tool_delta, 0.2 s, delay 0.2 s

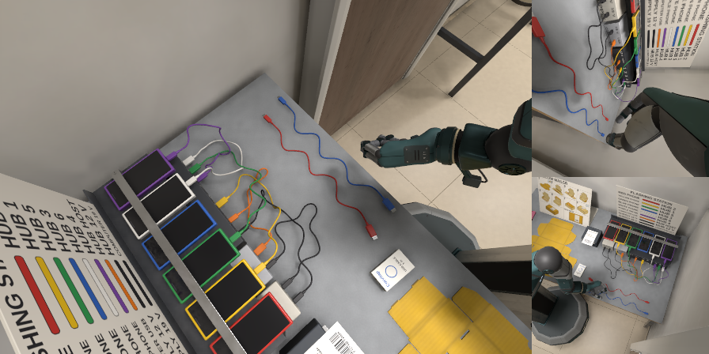R 208 565 260, -23 72 66, -95 -1 -32, 13, tips 15 27 125, 15 67 125, 6 43 74. Base. Camera 719, -5 95 31, 100 5 0

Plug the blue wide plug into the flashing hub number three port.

R614473491489500489501t500500500i500500500m500500499
